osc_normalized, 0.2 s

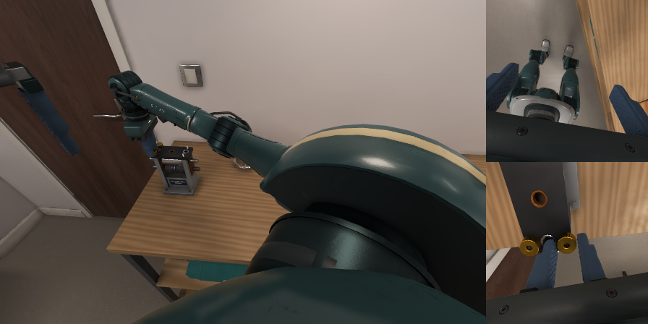R 607 -289 196, 1 0 -100, -60 80 -1, 26. L 351 -32 445, 0 0 -100, 0 -100 0, 110. Base. Head -54 41. Camera 78 -68 572, 44 -61 -66, -81 -58 0

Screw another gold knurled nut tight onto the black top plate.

[0.000, 0.000, 0.000, 0.000, 0.000, 0.000, 0.36, 0.000, 0.000, 0.000, 0.000, 0.000, 0.000, -1.00, 0.000, 0.000, 0.000, 0.000, 0.000]
